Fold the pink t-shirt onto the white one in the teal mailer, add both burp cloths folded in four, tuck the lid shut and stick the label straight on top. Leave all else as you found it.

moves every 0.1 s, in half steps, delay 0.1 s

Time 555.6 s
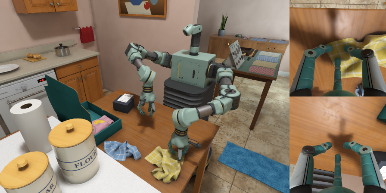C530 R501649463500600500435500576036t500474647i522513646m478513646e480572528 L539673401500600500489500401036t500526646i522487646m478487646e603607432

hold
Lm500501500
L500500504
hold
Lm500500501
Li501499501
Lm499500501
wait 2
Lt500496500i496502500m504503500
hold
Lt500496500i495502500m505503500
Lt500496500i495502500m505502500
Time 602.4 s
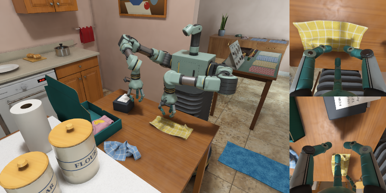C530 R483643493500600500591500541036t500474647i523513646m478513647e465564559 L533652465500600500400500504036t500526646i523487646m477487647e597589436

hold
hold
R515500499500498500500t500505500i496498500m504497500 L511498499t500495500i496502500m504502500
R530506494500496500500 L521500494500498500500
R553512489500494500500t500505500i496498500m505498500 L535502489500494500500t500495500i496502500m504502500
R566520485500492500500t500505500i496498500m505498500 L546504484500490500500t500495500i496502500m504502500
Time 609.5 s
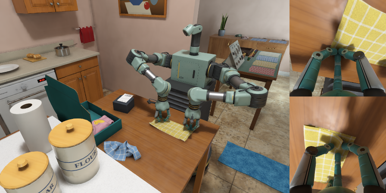C530 R524673477500600500579500562026t500480647i519511646m482510647e481581522 L567672453500600500402500479003t500510647i508495646m491495647e632603429

Ri514508501
Ri514508501 Lm499500500
Ri514508501 Lm500501500
Ri512506501 Li501499501
Lm500501500
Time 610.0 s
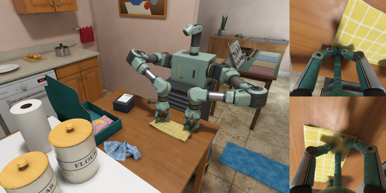C530 R524672476500600500579500562035t500480647i532519646m483511646e481581522 L567672453500600500402500479004t500510647i508496646m491494647e632603429

hold
Li502499501
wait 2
R498484505e502486504 L501482502499502498500i502498501
R496464506 L498464501499506498500
R488440508500502500500 L487444502500516500500
R476428514500506500500i501501500 L475436504498526501500i500501500
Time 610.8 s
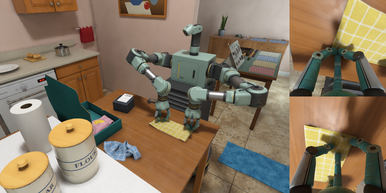C530 R524671477500600500579500562041t500480647i540523647m483511647e482579522 L567670453500600500402500480004t500510647i509494647m491495647e632601429

R451428522500510500500 L457438508500534500500
R430436530500512500500 L440446514500538500500t500501500i499501499
R415444536500514500500 L428460521500538500500
R410450539500512500500 L421472526500538500500
R414452539500512500500 L421484530500540500500
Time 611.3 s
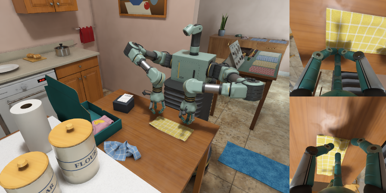C530 R514658481500600500582500557042t500480647i541523647m483510647e476570533 L558659454500600500400500502004t500510647i509495647m491495647e623593430

R420452538500512500500 L420492533500542500500
R424454536500512500500 L418498537500544500500
R426456535500512500500 L417500539500544500500
R425458533500512500500 L416504542498544501500
R424460536500512500500 L416506542498544501500
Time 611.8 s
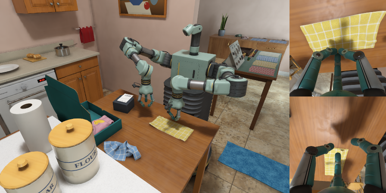C530 R497649488500600500587500549042t500480647i541523647m483510647e468566548 L542658461501600500405501531004t500510647i509495646m491495647e605591433

R419462539500514500500 L415518545499542503500
R416464542500516500500 L420528545501536502500
R425470538501514502500 L433534540501528502500
R442478531501510502500e492494538 L449532532500522500500
R467486519501506502500e496494520 L470520520
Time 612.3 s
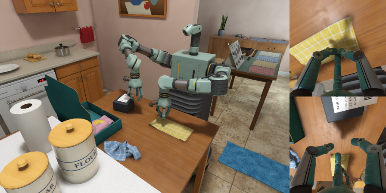C530 R481641496500600500591500541042t500480647i541523647m483510647e464564562 L524662469500600500417500556004t500510647i509495646m491495647e587592439

R487492509e501496506 L487510511
hold
hold
hold
hold
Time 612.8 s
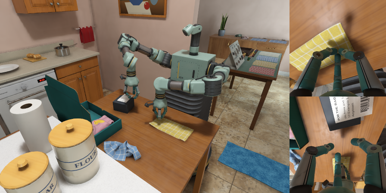C530 R476640498500600500592500538042t500480647i541523647m483510647e464563566 L520665472501600500421501561004t500510647i509495646m491495647e582594442

hold
hold
R504498500 L506496499
hold
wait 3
Lt500512499
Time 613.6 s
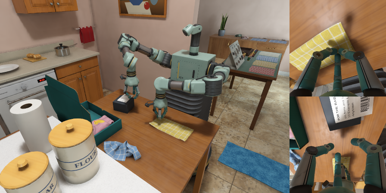C530 R476640498500600500592500538042t500480647i541523647m483510647e464563566 L521665472500600500421501561004t500510647i509495646m491495647e583594441

R504496500
Lt500514499
Lt500518501
Lt500517501
hold
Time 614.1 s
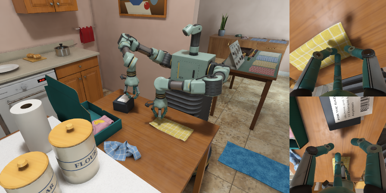C530 R476640498500600500592500538042t500480647i541523647m483510647e464563565 L521665472500600500421501561018t500531646i509495646m491495647e583594441

hold
R503498501
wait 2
L502504499
L502510499
L504518500
L504522500
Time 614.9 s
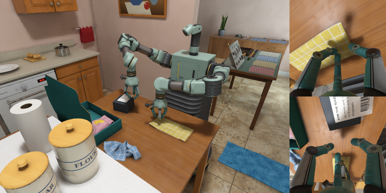C530 R476640498500600500592500538042t500480647i541523647m483510647e464563565 L521666472500600500421501561023t500539647i509495646m491495647e583594441

L504526500
L504528500
L504524500
L504518500
L502510499
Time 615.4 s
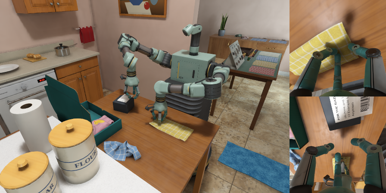C530 R476640498500600500592500538042t500480647i541523647m483510647e464563565 L521671472501600500421501561023t500539647i509495646m491495647e582598441

hold
hold
hold
Lt500490500
L504502500500500500500t500490504
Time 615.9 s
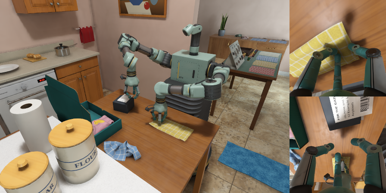C530 R476640498500600500592500538042t500480647i541523647m483510647e464563565 L521672472500600500421500561023t500539646i508495646m491495647e582599441

L504502500t500486502
Lt500483499
Lt500479496
Lt500479495
Lt500481494
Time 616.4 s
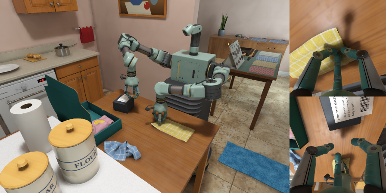C530 R476640498500600500592500538042t500480647i541523647m483510647e464563565 L521672472499600500421500561007t500515646i508495646m491494647e583599441

hold
hold
hold
L506496499
L508488498
L511480495
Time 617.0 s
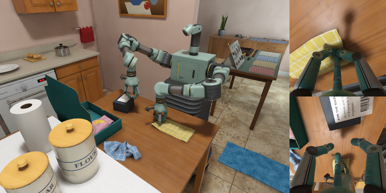C530 R476640498500600500592500538042t500480647i541523647m483510647e464563565 L521672472500600500421500561000t500504644i508494646m492494646e583599441

L513470494
L513470494
L511474495
hold
hold
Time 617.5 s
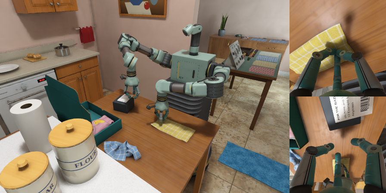C530 R476640498500600500592500538042t500480647i541523647m483510647e464563565 L523668470500600500421500561001t500503644i509493647m491493647e585596440

hold
L503496501
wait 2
Lt500514501
Lt500513501
Lt500515501
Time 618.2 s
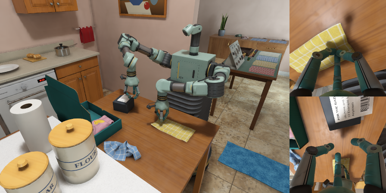C530 R476640498500600500592500538042t500480647i541523647m483510647e464563565 L523667470500600500421500561002t500506644i509494647m491494647e585595440

Lt500518502
Lt500519502
Lt500520501
hold
Lt500507500
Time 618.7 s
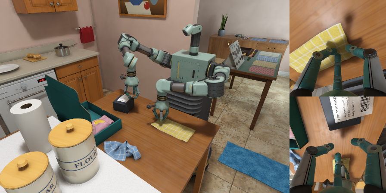C530 R476640498500600500592500538042t500480647i541523647m483510647e464563565 L523667470500600500421500561021t500534646i509495646m491495647e585595440

hold
hold
L499498503t500489500i512493500m488493500
L495498507t500490500i518490500m482490500
L489498510
L485498514
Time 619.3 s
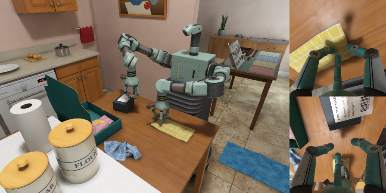C530 R476640498500600500592500538042t500480647i541523647m483510647e464563565 L523667470500600500421500561032t500533646i517490646m483490647e585595440

L483498515
L481500516
L481500516
L481502516
L483508515
